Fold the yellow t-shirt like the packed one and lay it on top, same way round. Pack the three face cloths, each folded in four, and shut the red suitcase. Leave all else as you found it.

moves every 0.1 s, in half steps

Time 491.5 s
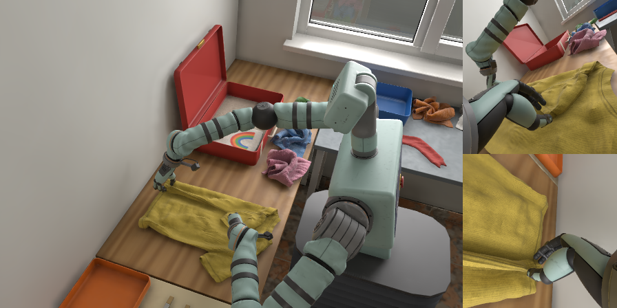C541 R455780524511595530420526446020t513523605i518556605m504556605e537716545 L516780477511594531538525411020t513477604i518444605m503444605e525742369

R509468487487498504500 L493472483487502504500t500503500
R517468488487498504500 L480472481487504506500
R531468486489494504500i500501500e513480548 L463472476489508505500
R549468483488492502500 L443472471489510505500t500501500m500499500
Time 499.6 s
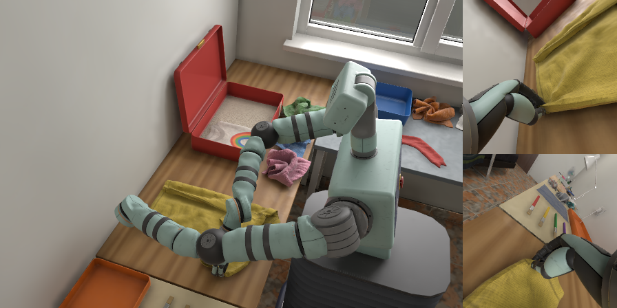C541 R505785442500600499448500414000t514537602i517548605m504545604e537724531 L440786486500600500505500400000t510460601i517454604m502454604e499729423

R509452516e496472526 L506474506496500501500
R511450522496500501500e495470531 L506474506496500501500t506479488m502509495
R509454522494500502500e498476534 L508476506495500504500i499520490
R510460524494502502500 L507480508494500502500
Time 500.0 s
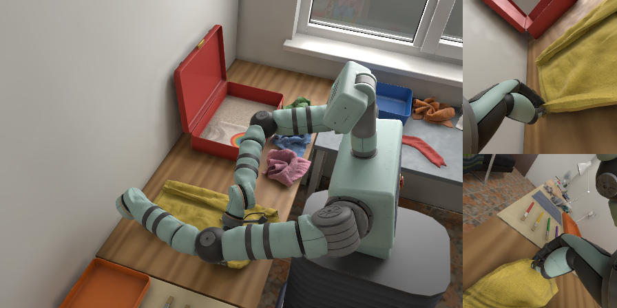C541 R506775446499600496448496415000t514537602i517548605m504545604e536718538 L441782487498600496505496400000t511460601i517454605m504454604e498727422

R511464528496502501500 L507480510496500501500m500510495
R512466534496504501500 L508482512494498502500
R513466536494506502500 L508482512495496504500
R516468539494506502500 L510482514495498504500
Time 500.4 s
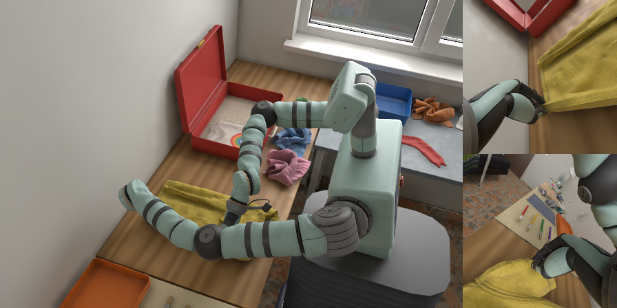C541 R508767452497600492445492417000t514537602i517548605m504545604e537715547 L442778489497600492506493400000t511460601i519454605m502454605e498725423

R517470543494504502500 L510484514494498502500
R517474547494504500500 L509486516494496502500
R519476549494506500500 L510486518494496502500
R519480549494506502500 L509488516493498504500e498484521
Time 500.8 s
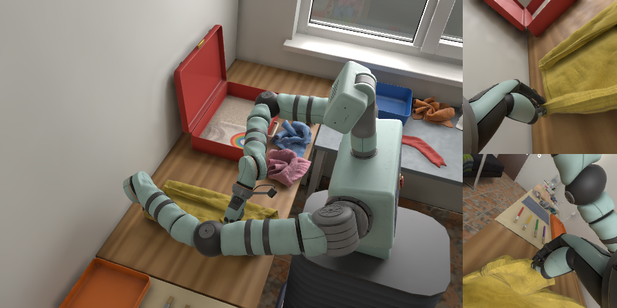C541 R512762462496599487442487420000t514537602i517548605m504545604e541714559 L443776493496599488509488401000t511460601i519454605m502454605e497723425

R519486547494506502500 L509490516493498504500e498486521
R518492545494506500500 L509492516494496502500e501492523
R516498545492506500500 L509496516494496502500
R516504545492506500500 L509498514493496504500
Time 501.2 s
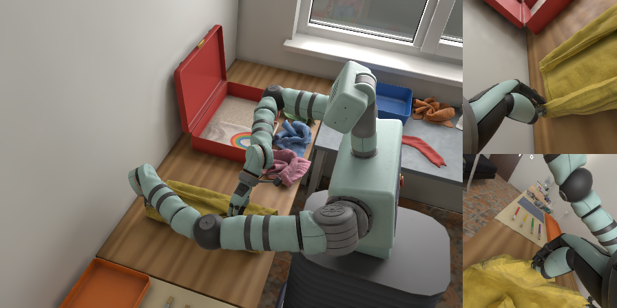C541 R515760473494598482438482423000t514537602i517548605m504545604e548715571 L444775496494598483511483402000t511460601i519454605m502454605e497720428

R519508547492508500500 L509500516493496504500
R519512547492508500500 L510500518495496504500
R519518547492508500500 L509502516495494504500
R518522545492508500500 L509502516493494504500
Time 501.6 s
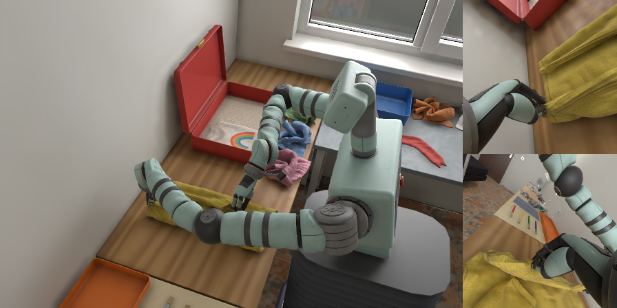C541 R519763483492597476434477429000t514537602i517548605m504545604e558721581 L445776500492597478515479403000t511460601i519454605m502454605e498720432

R517522543492508500500 L509504516493496504500
R516522539494508500500 L509506514493496504500
R514524533494508500500 L510506512495494504500
R513530529494506502500 L507508510494494506500
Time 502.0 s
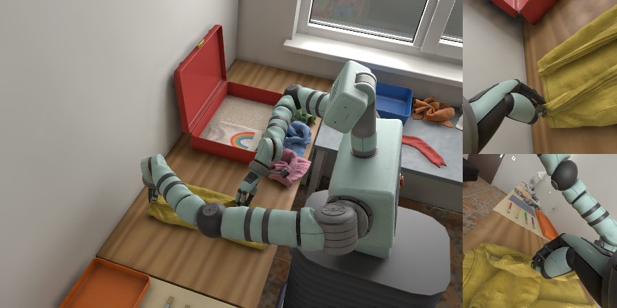C541 R522769492490595471430472434000t514537602i517548605m504545604e569726588 L447778503490596472520474405000t511460601i519454605m502454605e498719436

R513534528494506502500 L507510510494496506500
R510538526494506500500 L507514510493496504500
R509540522494506500500 L507516508493496504500
R507534515494506500500 L506514506495496504500
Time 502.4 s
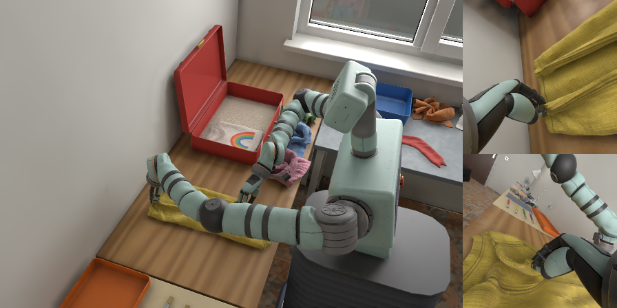C541 R524778498488593466427469439000t514537602i517548605m504545604e579733591 L447782506488594467524470408000t511460601i519454605m502454605e500720441

R505526511 L504510501497498503500
R506512505498502501500 L504504499498498501500
hold
R501498498
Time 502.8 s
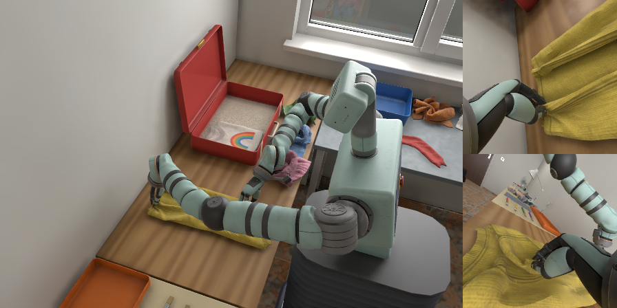C541 R524781499487593464426467441000t514537602i517548605m504545604e583735592 L448783506488593465526468409000t511460601i519454605m502454605e501721443

hold
hold
hold
R501496496
L503496495
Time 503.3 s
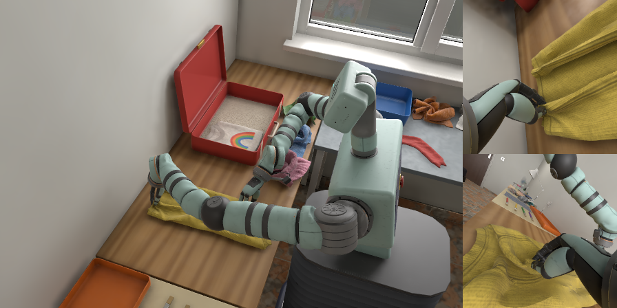C541 R524781499487593465426467441000t514537602i517548605m504545604e582736592 L448783506488593465526469409000t511460601i519454605m502454605e501721443

R499498496
hold
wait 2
Rt501518492i499483493m500494498 Lt505481490i497517492m502509496
R502496499t501513494i499486494m500496498 Lt503491497i498510496m502505498
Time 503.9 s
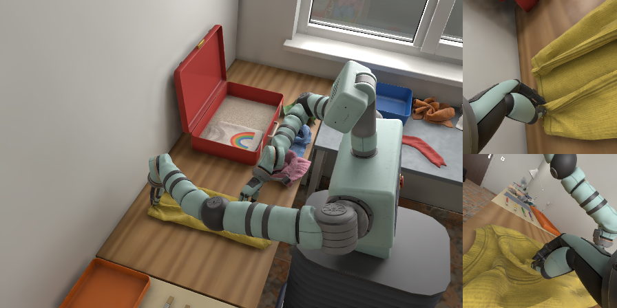C541 R524781499487593465426467441000t514537602i518548605m504545604e582736591 L448783506488593465526469409000t511460601i519454605m502454605e501721443

Rt500511495i499488495m500497499 L504496499t502506502i498500499m501499500
R502498501t499504498i498493497m500500499 L504496501t501511503i498496500m500497500
R506498505t499493501i500502499m500506501 L505496503t502515503i499494500m500494500
R506498506t499490502i500504500m500507501 L506496506t502514502i499494500m500494500
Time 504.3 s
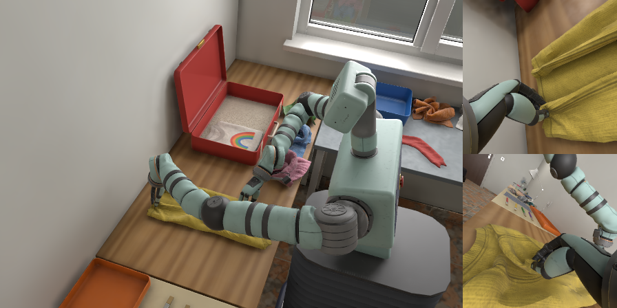C541 R524781499488593464426467441000t514536602i517548605m503546604e583735592 L448783507488593465526469409005t512469604i518451605m503451605e501721443

R507496517502500499500t499488502i500506500m500508501 L512496519502500499500t500508500
R512494534506500498500t499490502i500506501m500506501 L520494538506500498500t500503500
R510484545509504495500i500505500m500505500 L519488536510498499500t499502500i500497500m500497500
R496472547514512491500t500496500i500504500 L515478516515492500500t500501500
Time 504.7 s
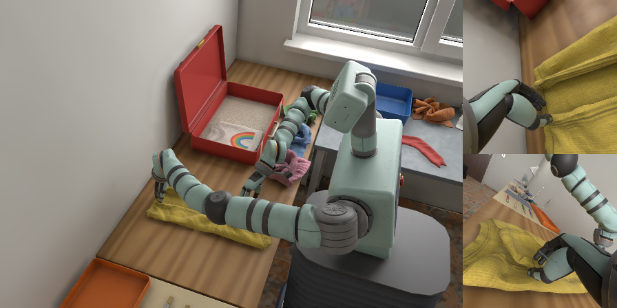C541 R526780507489594468425471441018t512524605i517554605m503555605e586729596 L451783514489594468526472408018t513476604i517446605m503446605e503721448

R477460542517518488500t500496500i500504500m500504500 L512470498516488499500t500503500i501496500m500496500
R460456540519520488500i500504500m500504500 L510466491518486497500
R451462532517520488500t500496500i500504500m500504500e458448494 L510470491516484497500t500503500i500497500m500497500
R447478525512522492500e459468488 L506480492512482498500i500498500
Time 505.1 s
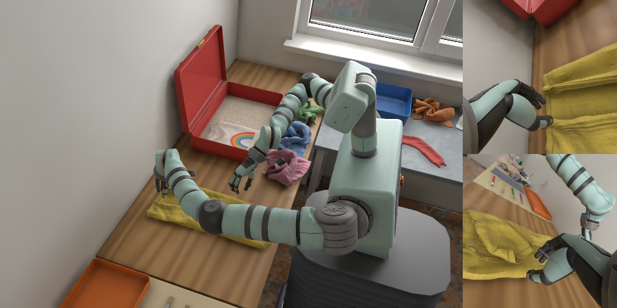C541 R518772516494598482415485450026t512520605i517559605m503559605e580717597 L453777514493598479536483408024t513479604i518442605m503442605e499720438

R445490519508524493500t500497500 L501486489510482499500t500503500i500498500m500498500e493492477
R441494518507522496500 L500488485510480499500t500502500
R438492517505522496500i500501500m500501500 L499488482508480500500t500502500i500498500m500498500
R436494517505524496500 L497490478508480500500
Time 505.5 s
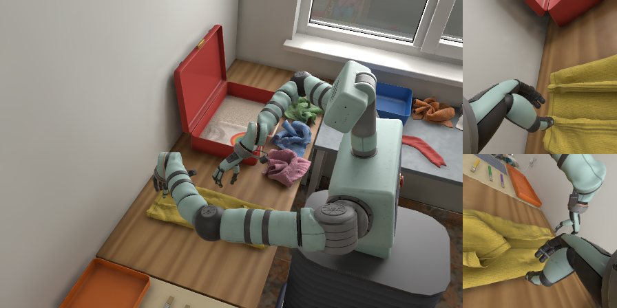C541 R505771521496599488407492465030t512518605i517561605m503561605e572715593 L452775511496599485549489414029t513481604i518440605m503440605e497718432

R433494519508522498500t500499500i500502500m500502500 L495490476508480500500t500502500i500498500m500498500
R432494519508522498500 L494490475508480500500
R433496521505524496500t500498500m500502500 L494492475508480500500t500502500i500498500m500498500
R433496521505524496500i500501500 L495494476508480500500
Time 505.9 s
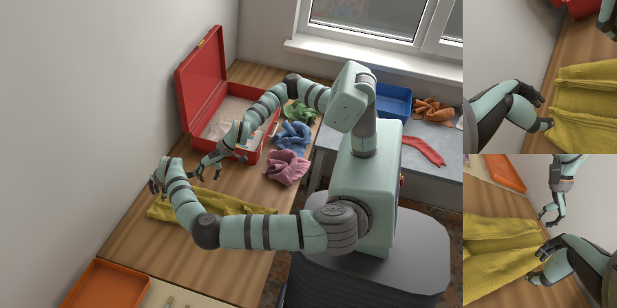C541 R489771526498600493402496482033t512517605i518562605m503562605e564715587 L451773506498600492562495422032t512483604i518438605m503438605e496718425

R434496518506522498500t501498500i500501500 L497494482508480500500t500502500i500498500m500498500
R436496516506520498500 L497496484508480500500
R438500515506518498500t500498500i500502500m500501500 L498498488506482500500t500502500
R437506513504516501500i500501500 L495500491504482501500i500499500
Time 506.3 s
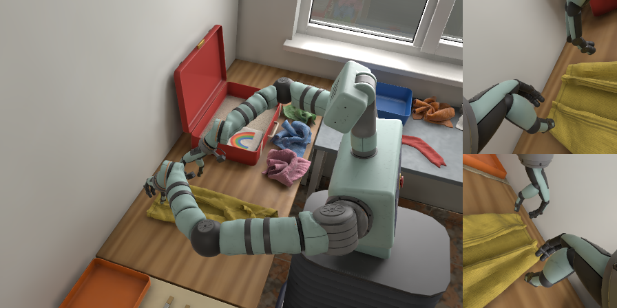C541 R475771530500600497400500497036t513515605i518564605m503563605e555715580 L449773503499600497573499432036t512485604i518436605m503436605e496718420

R436512509504514501500t500498500i500502500m500502500 L492504494502482499500t500502500i500499500m500499500
R435514507504512501500i500501500 L493506496502482499500i500499500
R443516505504510501500i500501500 L493506496502484499500i500499500m500498500
R459512502502508501500 L493504498502488499500i500499500
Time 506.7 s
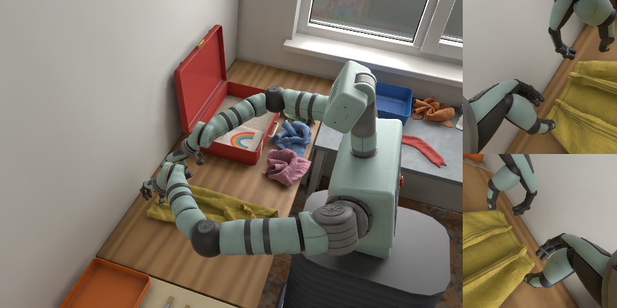C541 R460775532501600499400501507039t513514605i518565605m503565605e547717569 L447775502500600499582499442038t512486604i518435605m503435605e496719421

R475506499502506501500 L498500501502494501500
hold
R500498500 L502496499
Re496496495 L502496499500500500500
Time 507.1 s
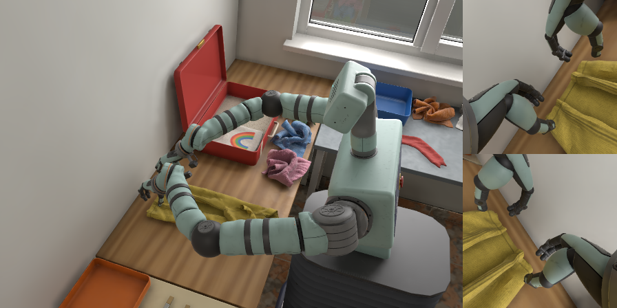C541 R457776532501600500400501510039t513513605i518565605m503565605e545718565 L446776502500600500583500445039t512486604i518435605m503434605e496720422

hold
hold
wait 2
R504496501
L502496501
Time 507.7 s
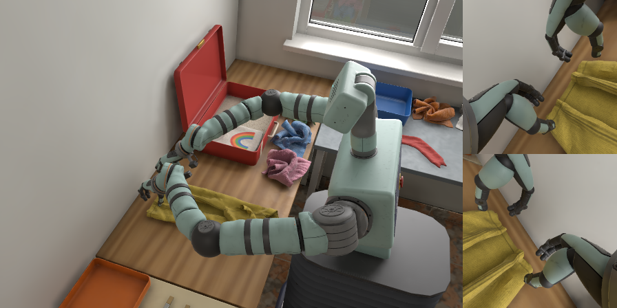C541 R457776532500600500400500509039t513513605i518565605m503565605e545717565 L446776502500600500583500445039t512486604i518435605m503434605e496720422

R504496501
hold
hold
R502504499 L501504498
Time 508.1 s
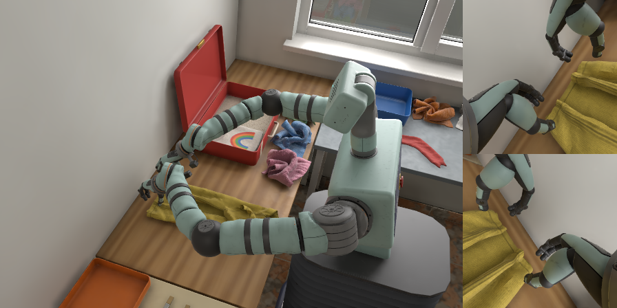C541 R457776532500600500400500509039t513513605i518565605m503565605e545717565 L446776503500600500583500445039t512486604i518435605m503434605e496720422

R501512498 L501512496
R501520496 L503520495
R502528493 L503528495
R503530495 L501530496
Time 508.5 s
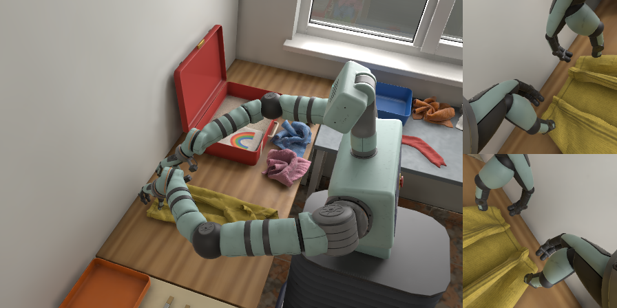C541 R457781532501600500400501509039t513513605i518565605m503565605e545720564 L446781502500600500583500445039t512486604i518435605m503434605e497723422

R502528499 L501528496
R504522499 L503524497
R504514499 L504516499
R502506501
